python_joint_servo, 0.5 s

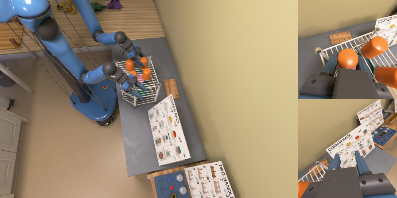R joints 20 9 132 0 -81 0, 564 -393 1208, 81 -30 -50, -34 -94 0, 44. L joints -41 19 110 -18 -87 20, 550 -101 1127, 68 -18 -71, -26 -97 0, 52. Torso joints 783. Base. Camera 570 -815 1997, 4 44 -90, 100 6 7
right.servo_j([0.352, 0.160, 2.307, 0.003, -1.420, -0.002])
right.gripper.move(0.044)
left.servo_j([-0.717, 0.323, 1.924, -0.319, -1.517, 0.346])
left.gripper.move(0.052)
torso.move(0.783)
base.move(0.000, 0.000, 0.000)

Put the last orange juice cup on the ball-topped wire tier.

left.servo_j([-0.717, 0.324, 1.922, -0.318, -1.517, 0.346])
left.gripper.move(0.068)
